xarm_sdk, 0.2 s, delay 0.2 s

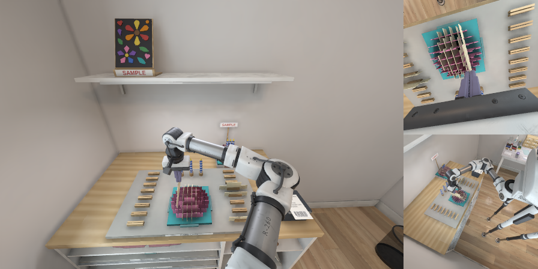R 708 87 169, 1 0 -100, 0 100 0, 0. Base. Camera 261 -3 654, 87 -3 -49, -4 -100 0
arm.set_servo_cartesian([707.8, 87.2, 169.2, -179.7, 0.5, 179.9])
arm.set_gripper_position(3)
base.move(0.0, 0.0, 0.0)

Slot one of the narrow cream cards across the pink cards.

arm.set_servo_cartesian([706.3, 87.9, 151.4, -179.9, 0.5, 179.7])
base.move(0.1, 0.1, 0.0)
